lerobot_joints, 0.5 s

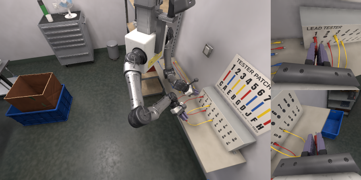R joints 73 49 -111 127 -1 -87 -70, 494 -226 173, 86 -17 -47, -20 -98 0, 11. L joints 16 -4 -47 109 -53 -100 -121, 473 37 174, 75 47 -47, 54 -84 0, 11. Torso joints 453. Base. Camera 488 -759 1004, -40 49 -77, 80 61 -3
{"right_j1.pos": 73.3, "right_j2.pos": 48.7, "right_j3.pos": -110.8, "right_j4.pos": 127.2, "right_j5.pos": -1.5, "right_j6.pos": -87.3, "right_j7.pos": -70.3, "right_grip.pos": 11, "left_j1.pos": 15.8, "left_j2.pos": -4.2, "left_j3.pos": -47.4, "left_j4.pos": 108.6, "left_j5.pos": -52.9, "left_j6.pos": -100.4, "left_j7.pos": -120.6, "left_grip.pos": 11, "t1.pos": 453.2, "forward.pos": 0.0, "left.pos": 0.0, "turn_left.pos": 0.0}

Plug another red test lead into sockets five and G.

{"right_j1.pos": 79.1, "right_j2.pos": 45.9, "right_j3.pos": -111.5, "right_j4.pos": 109.2, "right_j5.pos": -1.1, "right_j6.pos": -50.4, "right_j7.pos": -80.3, "right_grip.pos": 0, "left_j1.pos": 19.7, "left_j2.pos": -8.9, "left_j3.pos": -47.3, "left_j4.pos": 101.2, "left_j5.pos": -53.1, "left_j6.pos": -99.9, "left_j7.pos": -119.4, "left_grip.pos": 0, "t1.pos": 453.1, "forward.pos": 0.0, "left.pos": 0.1, "turn_left.pos": 0.0}
